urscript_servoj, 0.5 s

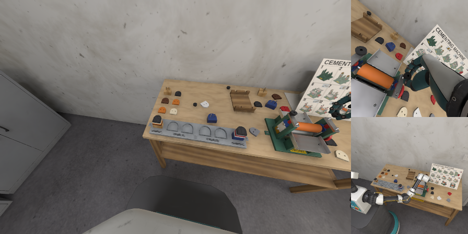R joints 49 53 69 52 -85 -17, 538 -600 176, 0 0 -100, 100 1 0, 17, tips 16 30 125, 24 62 126, 5 61 125, -10 43 56, -22 42 51. Torso joints 288. Base. Camera 107 9 578, 59 13 -80, 19 -98 -2
servoj([0.8553, 0.9175, 1.2116, 0.9119, -1.4771, -0.2945])
rq_move(210)
set_thumb([0.016, 0.030, 0.125])
set_index([0.024, 0.062, 0.126])
set_middle([0.005, 0.061, 0.125])
set_ring([-0.010, 0.043, 0.056])
set_little([-0.022, 0.042, 0.051])
set_torso([0.288])
set_base([0.000, 0.000, 0.0000])

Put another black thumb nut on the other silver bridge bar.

servoj([0.8410, 0.9109, 1.2019, 0.9106, -1.4556, -0.3012])
rq_move(249)
set_thumb([0.018, 0.045, 0.120])
set_index([0.022, 0.052, 0.123])
set_middle([0.006, 0.055, 0.123])
set_ring([-0.010, 0.042, 0.056])
set_little([-0.021, 0.042, 0.051])
set_base([0.000, 0.000, -0.0003])
